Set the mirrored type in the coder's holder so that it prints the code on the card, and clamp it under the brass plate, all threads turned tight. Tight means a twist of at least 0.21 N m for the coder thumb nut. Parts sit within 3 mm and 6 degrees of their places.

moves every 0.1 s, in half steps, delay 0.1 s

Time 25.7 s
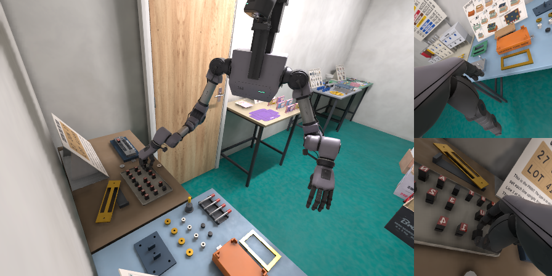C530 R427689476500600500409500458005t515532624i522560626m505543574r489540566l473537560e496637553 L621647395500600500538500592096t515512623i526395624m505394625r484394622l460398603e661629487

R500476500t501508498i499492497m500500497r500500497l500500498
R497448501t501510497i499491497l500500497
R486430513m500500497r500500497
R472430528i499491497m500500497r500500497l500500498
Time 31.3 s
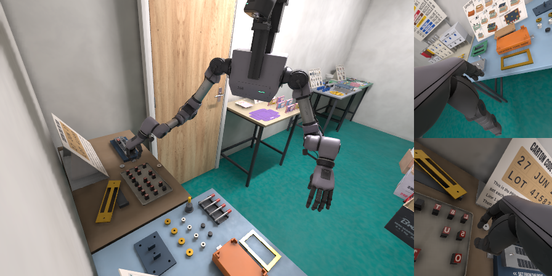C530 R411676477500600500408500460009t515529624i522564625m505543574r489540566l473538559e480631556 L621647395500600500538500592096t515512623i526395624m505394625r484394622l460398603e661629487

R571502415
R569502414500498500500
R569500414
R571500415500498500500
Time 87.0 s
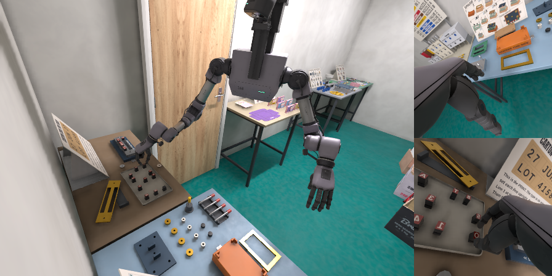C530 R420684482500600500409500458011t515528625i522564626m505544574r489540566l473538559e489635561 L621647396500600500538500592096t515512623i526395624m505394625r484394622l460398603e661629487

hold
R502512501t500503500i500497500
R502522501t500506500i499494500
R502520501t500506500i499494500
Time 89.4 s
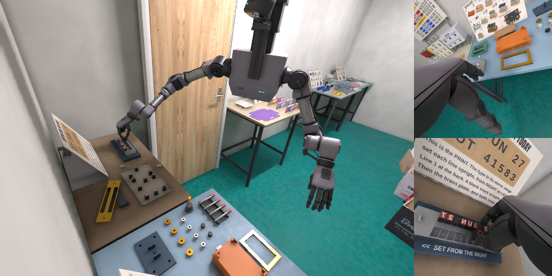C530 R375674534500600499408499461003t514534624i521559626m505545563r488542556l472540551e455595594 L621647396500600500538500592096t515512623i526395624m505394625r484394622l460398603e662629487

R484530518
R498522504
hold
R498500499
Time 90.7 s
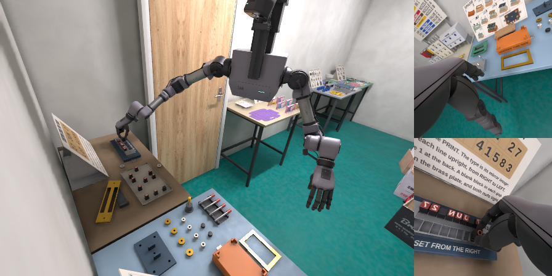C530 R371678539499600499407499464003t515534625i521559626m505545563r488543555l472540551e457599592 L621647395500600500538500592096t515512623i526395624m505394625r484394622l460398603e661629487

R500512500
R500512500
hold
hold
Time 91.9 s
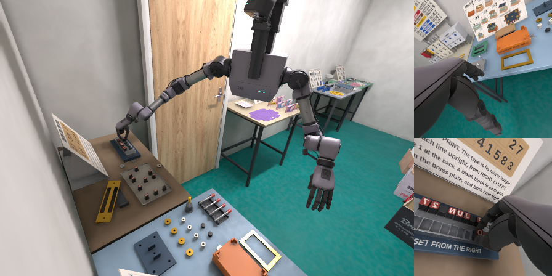C530 R371680539499600499407499464003t515534625i521559626m505545563r488543555l472540551e458601591 L621647396500600500538500592096t515512623i526395624m505394625r484394622l460398603e661629487

R500510500t500501500i500499500
Rt500499500i500501500
R502504501
Rt501499500i500501500
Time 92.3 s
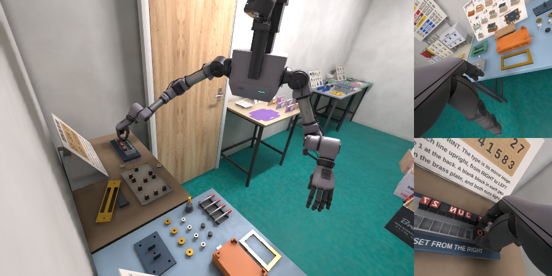C530 R371682539499600499407499464005t514533625i522560626m505545563r488543555l472540551e458602590 L621647395500600500538500592096t515512623i526395624m505394625r484394622l460398603e661629487

Rt501499500i500501500
Rt500495500i500504500
R504496497t500496500i500504500
R508478484m500499502r500499502l500499502
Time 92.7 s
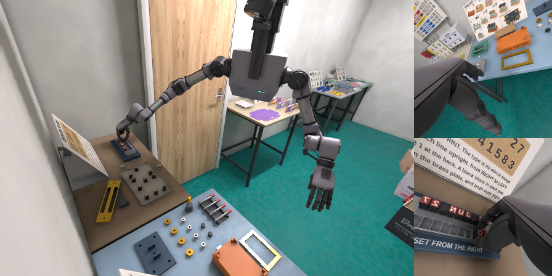C530 R372682539499600499407499464008t515531625i522562626m505545563r488543555l472540551e458602590 L621647395500600500538500592096t515512623i526395624m505394625r484394622l460398603e661629487

R516464465m500499503
R529470436t500501500i500500499m500499505r500499505l500499504
R544488412500498500500m500500506r500499505l500499505
R551500398i500499500m500500506r500499505l500499505
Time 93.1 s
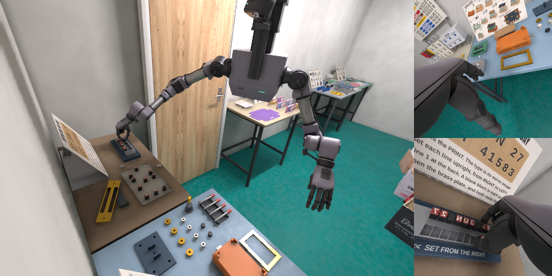C530 R375676532499600499407499464011t515528625i522565626m505544566r488542558l473539554e457600591 L621648396500600500538500592096t515512623i526395624m505394625r484394622l460398603e661629487

R551502398501498498500m500500505r500499505
R547500401r500499504l500500502
R550500400500496500500m500500502
R551500398
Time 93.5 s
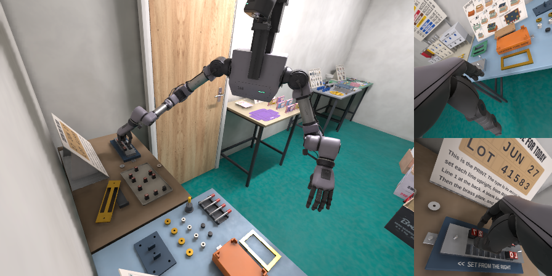C530 R384676513500600499407500463010t515529625i522564626m505544573r489541564l473538558e463613580 L621647396500600500538500592096t515512623i526395624m505394625r484394622l460398603e661629487

R551500398r500500501
R549500397500498500500
R549502402
R549502402500496500500
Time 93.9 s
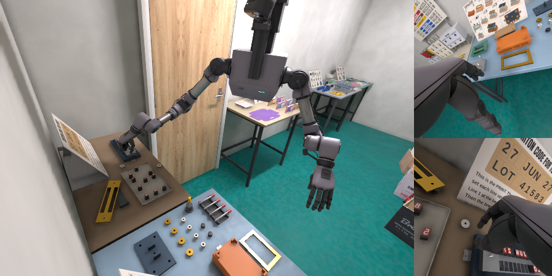C530 R395676492499600499408499461010t515529625i522564626m505544574r489540566l473538559e472625562 L621647395500600500538500592096t515512623i526395624m505394625r484394622l460398603e661629487

R551500398
R548500399500498500500
R547502401501498498500
R545516410
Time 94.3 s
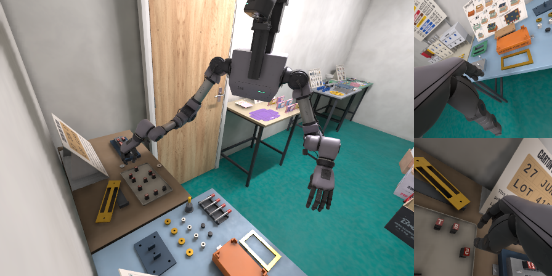C530 R407676468500600500409499459010t515529625i522564626m505544574r489540566l473538559e481629541 L621647396500600500538500592096t515512623i526395624m505394625r484394622l460398603e661629487

R537530425500498500500
R523538456
R508536484
R501524498
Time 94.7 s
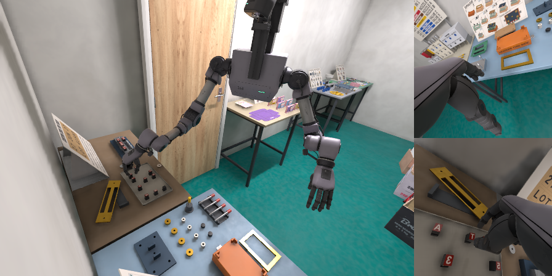C530 R414681452500600500409500458010t515529625i522564626m505544574r489540566l473538559e488628526 L621647395500600500538500592096t515512623i526395624m505394625r484394622l460398603e661629487

hold
R500500500
hold
hold
hold
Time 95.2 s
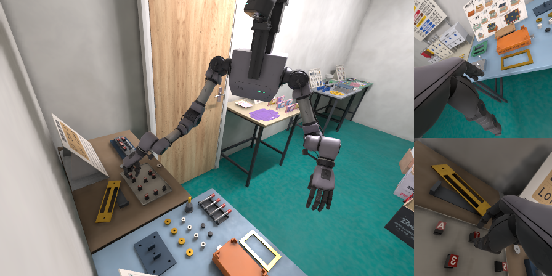C530 R414684451500600500409500458010t515529625i522564626m505544574r489540566l473538559e488628525 L621647395500600500538500592096t515512623i526395624m505394625r484394622l460398603e661629487

R499514502500498500500t500505500i500495500
R501524503500496500500t500506500i499494500
R502522501t500506500i499493500
Rt500502499i500497499
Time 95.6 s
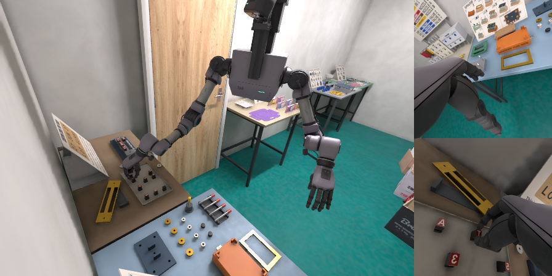C530 R414688452500600500410500456004t515533625i522560626m505544574r489540566l473538559e488628525 L621647396500600500538500592096t515512623i526395624m505394625r484394622l460398603e661629487

R500504500t501506498i500494498r500500499
R499498502t501511497i499490496m500500497r500500497l500500498
R499476502t502512497i499489496
R498450504m500500497r500500497l500500497
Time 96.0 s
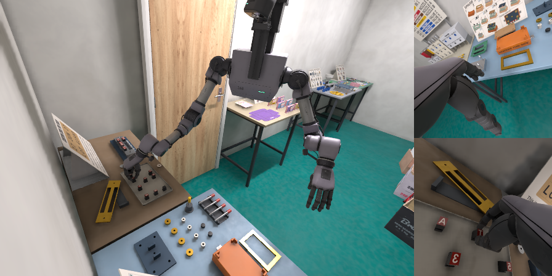C530 R414688452500600500410500456003t514533625i521559626m505544573r489540565l473538559e488628525 L621647395500600500538500592096t515512623i526395624m505394625r484394622l460398603e661629487

R491434518i499489496m500500497r500500497
R481434535m500500497l500500498
R469452563m500500497r500500497l500500498
R459478582500502500500
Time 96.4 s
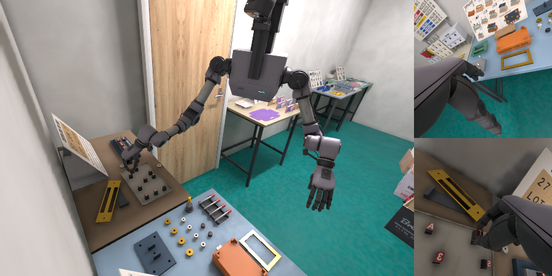C530 R412674457500600500410500456002t514534625i521559626m505544568r489540561l473538555e486629531 L621647395500600500538500592096t515512623i526395624m505394625r484394622l460398603e662629487

R456494592m500500497r500501497l500501498
R454498593500502500500
R453500590500502500500m500500497r500501498l500501498
R454500593
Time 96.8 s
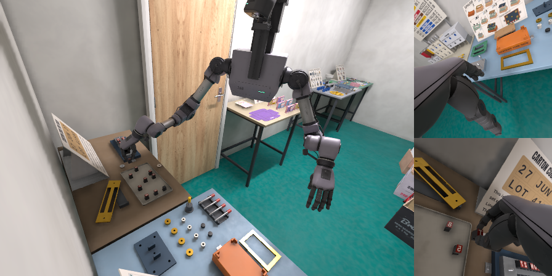C530 R404673474500600500410499457002t514534625i521559626m505544566r488541558l473539553e477628549 L621647396500600500538500592096t515512623i526395624m505394625r484394622l460398603e662629487

R455500591500502500500t503511497m500501498r500501498l500501498
R454500593
R455500591500502500500
R454500593
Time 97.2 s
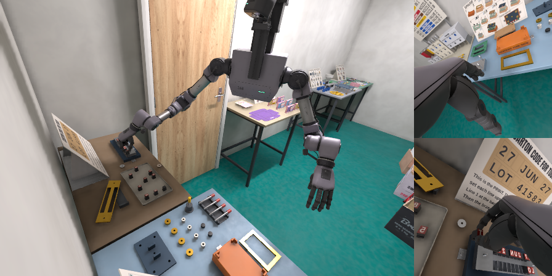C530 R393673496500600500409499459003t514534625i521559626m505545563r488542556l472540551e468622568 L621647395500600500538500592096t515512623i526395624m505394625r484394622l460398603e662629487

R455500591500502500500
R454500593500504500500
R454500593
R455500591
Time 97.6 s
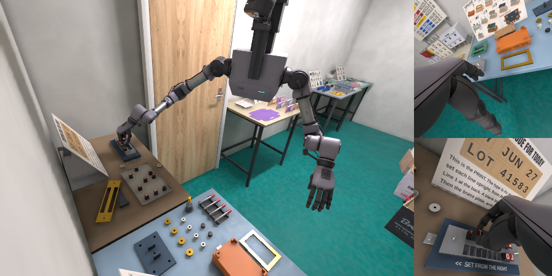C530 R384673513500600500408499460003t514534625i521559626m505545563r488542556l472540551e461609584 L621647396500600500538500592096t515512623i526395624m505394625r484394622l460398603e662629487

R458504584500502500500
R462512577
R477522549
R492528520
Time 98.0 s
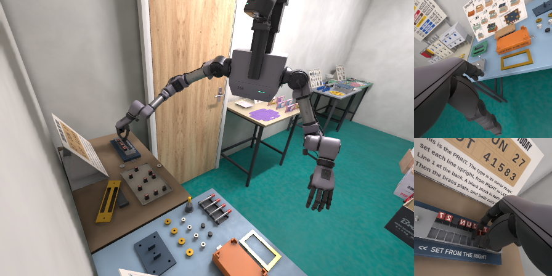C530 R375674532500600500408500461003t514534625i521559626m505545563r488542556l472540551e456597592 L621647396500600500538500592096t515512623i526395624m505394625r484394622l460398603e662629487

R501522503
hold
hold
hold
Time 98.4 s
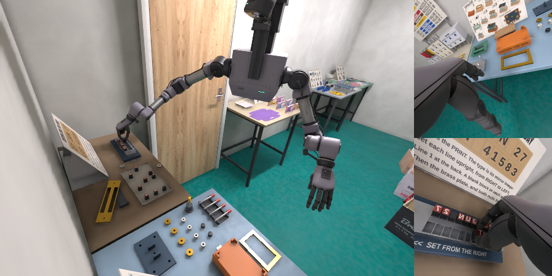C530 R374678534500600500408500461003t514534625i521559626m505545563r488542556l472540551e457600591 L621647395500600500538500592096t515512623i526395624m505394625r484394622l460398603e661629487

R500500504500502500500
R499500511497504501500
R497502510
R498504504500500500500
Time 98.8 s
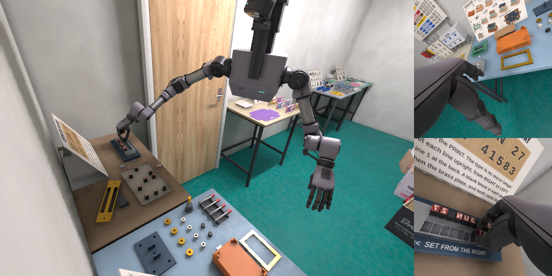C530 R374678535499600499407499463003t514534625i521559626m505545563r488542556l472540551e457599592 L621647395500600500538500592096t515512623i526395624m505394625r484394622l460398603e661629487

R500510500
R500512500
R500510500t504511497r500501500
hold
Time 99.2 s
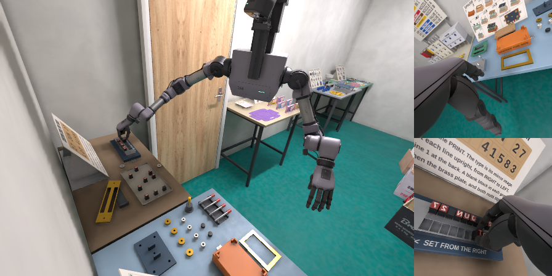C530 R374680536500600499407499463003t514534625i521559626m505545563r488542556l472540551e458601591 L621647396500600500538500592096t515512623i526395624m505394625r484394622l460398603e661629487

hold
hold
R500504500t501506498i499494498
R501510498t499500500i500499500
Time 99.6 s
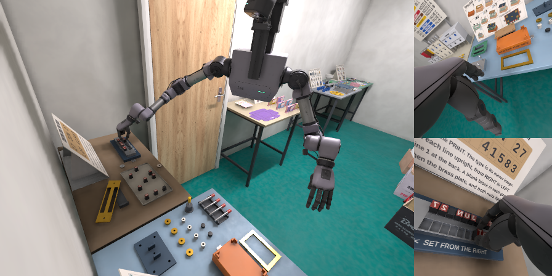C530 R374681536499600499407499463003t515534625i521559626m505545563r488543556l472540551e458602591 L621647396500600500538500592096t515512623i526395624m505394625r484394622l460398603e661629487

Rt500499500i500501500
R500502500
Rt501499500i500501500
R501500503i500501500
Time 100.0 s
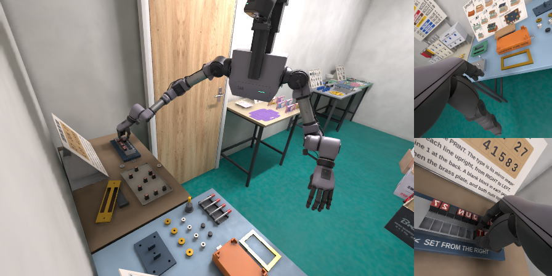C530 R374682536499600499407499463006t515532625i522561626m505545563r488543556l472540551e459603590 L621647396500600500538500592096t515512623i526395624m505394625r484394622l460398603e661629487

Rt500495500i500505500m500500501
R501496498t500497500i500504500m500499505r500498504l500499504
R509478487i500502500m500500506r500499505l501498505
R524462472m500500506r500499505l501498506
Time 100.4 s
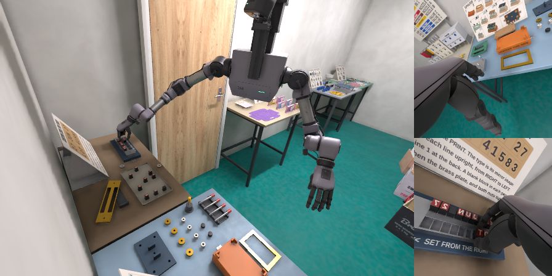C530 R374681536499600499407499463011t515528625i522565626m505544566r488542558l473539553e459603591 L621647395500600500538500592096t515512623i526395624m505394625r484394622l460398603e661629487

R546472452m500500506r500499506l500499504
R564492430m500499505l500500503
R572502418501498498500r500499504l500500502
R573500416
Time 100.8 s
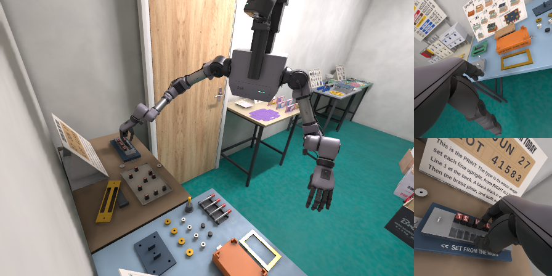C530 R383676526499600499407499463011t515528625i522564626m505544573r489541564l473538558e459601593 L621648396500600500538500592096t515512623i526395624m505394625r484394622l460398603e661629487

R572498418
R571500420500498500500
R573502416
R574502415
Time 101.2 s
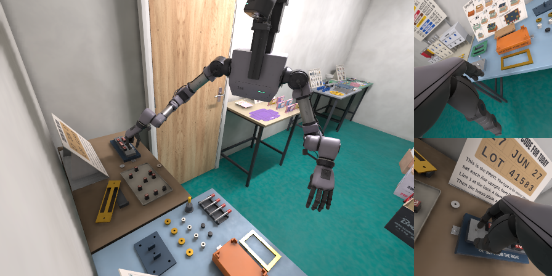C530 R398676509499600500408499462011t515528625i522564626m505543574r489540566l473537559e467615586 L621647396500600500538500592096t515512623i526395624m505394625r484394622l460398603e661629487

R572500418
R569500419500498500500
R569502419
R573502416501498498500
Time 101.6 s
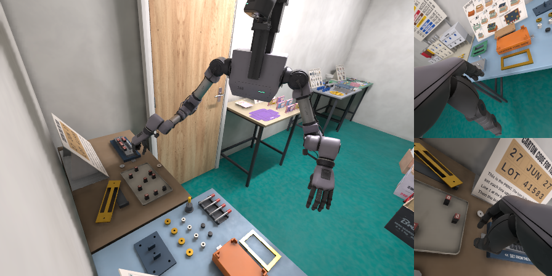C530 R415676489499600499408499461011t515528625i522564626m505543574r489540566l473537559e480629571 L621647396500600500538500592096t515512623i526395624m505394625r484394622l460398603e661629487

R572500418501498498500
R571500420
R572500418500498500500
R572500418
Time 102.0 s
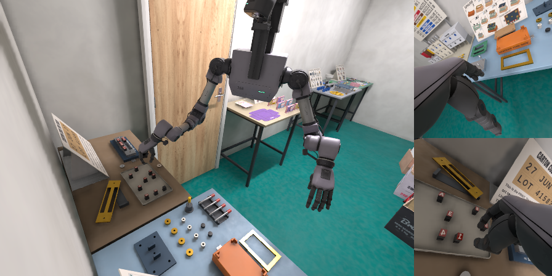C530 R429676473500600500408500460011t515528625i522564626m505543574r489540566l473537559e495637552 L621647396500600500538500592096t515512623i526395624m505394625r484394622l460398603e661629487

R571502420
R572502418500498500500
R572500418
R569502419
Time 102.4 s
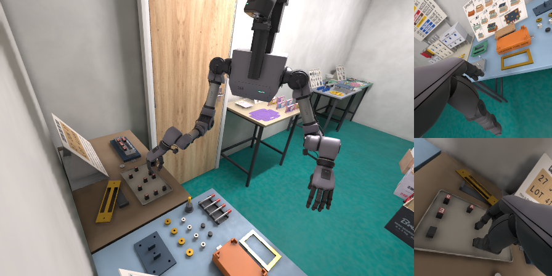C530 R446676454500600500409500459010t515528625i522564626m505543574r489540566l473537559e509638535 L621647396500600500538500592096t515512623i526395624m505394625r484394622l460398603e661629487

R561520430
R548538446500498500500
R528544472
R510538489
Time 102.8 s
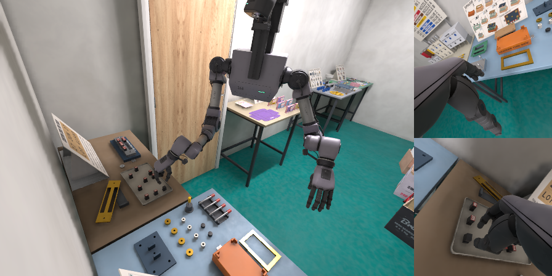C530 R458681440500600501409500458010t515528625i522564626m505543574r489540566l473537559e519635523 L621647395500600500538500592096t515512623i526395624m505394625r484394622l460398603e661629487

R500524500498500499500
hold
hold
hold
R500512500t500505499i499495499
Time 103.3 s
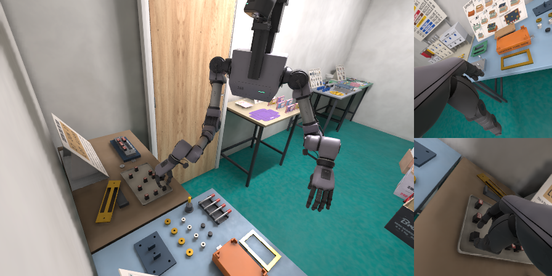C530 R458685440500600500409500458010t515528625i522564626m505543574r489540566l473537559e519634522 L621647395500600500538500592096t515512623i526395624m505394625r484394622l460398603e661629487

R502524501t500507499i499493499
R502520501
R500510500500498500500t500502500i500498500
Rt501503499i500496499
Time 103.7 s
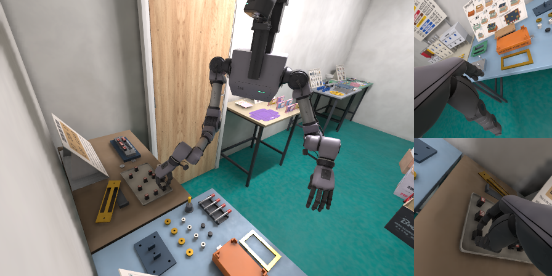C530 R459689440500600500409500458004t514533624i522560626m505543574r489540566l473537559e519634522 L621647395500600500538500592096t515512623i526395624m505394625r484394622l460398603e661629487

R499498502t502508498i500492497m500500497r500500497l500500498
R501472503t502509497i499491496
R498444504t501510497i499490496m500500497r500500497l500500497
R485428515i499491497m500500497r500500497
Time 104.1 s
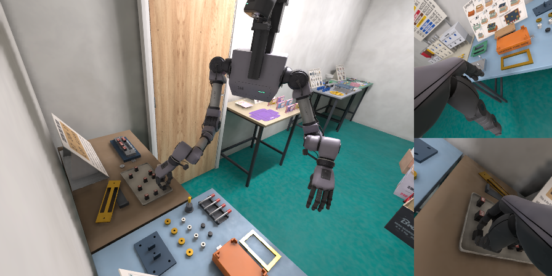C530 R458687440500600500410500457003t514533624i521559625m505543572r489540564l473537558e519635523 L621647396500600500538500592096t515512623i526395624m505394625r484394622l460398603e661629487

R467430533t502510497m500500497l500500498
R447454558500502500500m500500497r500500497l500500498
R432480575
R425496583t503509498i499490497m500500497r500501497l500501498
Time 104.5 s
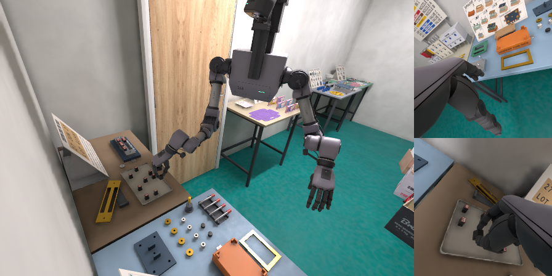C530 R454674445500600500410500457002t514534624i521559625m505543568r489540561l473537556e516636527 L621647395500600500538500592096t515512623i526395624m505394625r484394622l460398603e662629487

R425498583
R426500581500502500500m500500497r500501498l500501498
R425500583
R425500583502502501500m500501498r500501499l500501498
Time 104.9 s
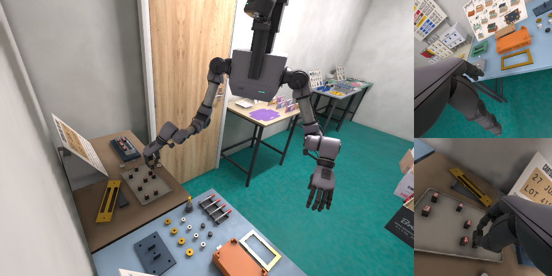C530 R436673464500600499409500458003t514533624i521559626m505543565r488541557l473538553e502638543 L621647395500600500538500592096t515512623i526395624m505394625r484394622l460398603e662629487

R425500583502502501500
R424500585500502500500
R424498585
R424498585
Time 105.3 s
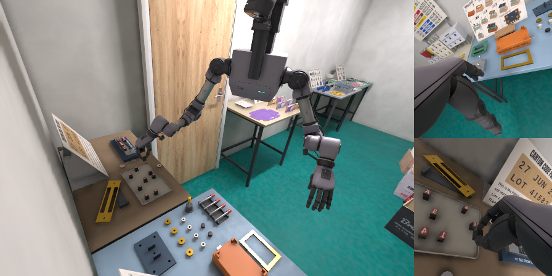C530 R421673482500600500409500459003t514533624i521559626m505544563r488542556l472539551e486633562 L621647395500600500538500592096t515512623i526395624m505394625r484394622l460398603e662629487

R426500581500502500500
R426500581
R425500583
R424500585499502502500
